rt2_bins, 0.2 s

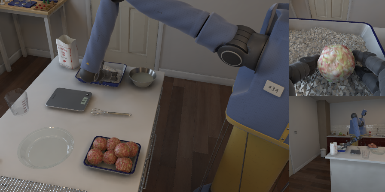R 30 -966 939, -75 -35 -56, -42 91 0, 56, tips 0 -42 177, 15 37 178, -15 37 178. Base. Camera 1088 -60 1890, -67 -40 -62, -55 83 6

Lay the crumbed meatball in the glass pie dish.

0 128 127 127 128 128 128 187 128 128 128 128 128 128 128 128 128 128 128 128
